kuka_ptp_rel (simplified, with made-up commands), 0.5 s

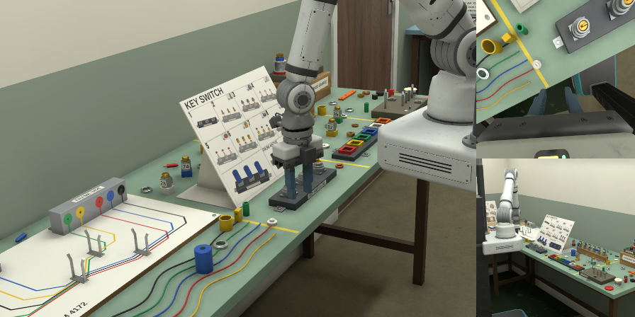R joints -63 38 125 0 17 73, 246 372 91, -1 -1 -100, -17 -98 1, 37. Torso joints 598. Base. Camera -633 1400 683, 68 -65 -35, -71 -71 -6

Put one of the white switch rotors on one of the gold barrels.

PTP_REL {A1 3.55, A2 4.33, A3 -8.90, A4 0.56, A5 4.41, A6 6.96}
